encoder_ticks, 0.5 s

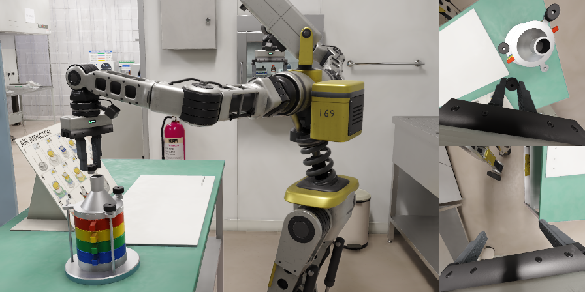R joints 135 71 -100 111 -63 115 -83, 330 -330 372, 0 0 -100, 79 61 0, 110. L joints 56 92 -45 80 -91 102 158, 332 598 228, -1 -1 -100, 17 98 -1, 24. Torso joints 467. Base. Camera -503 1298 496, 54 -82 -21, -84 -55 -1
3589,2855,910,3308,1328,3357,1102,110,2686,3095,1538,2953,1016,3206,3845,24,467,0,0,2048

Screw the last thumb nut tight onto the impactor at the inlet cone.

3589,2855,910,3308,1328,3358,1102,110,2730,3015,1587,2704,878,3248,3883,14,467,0,0,2048
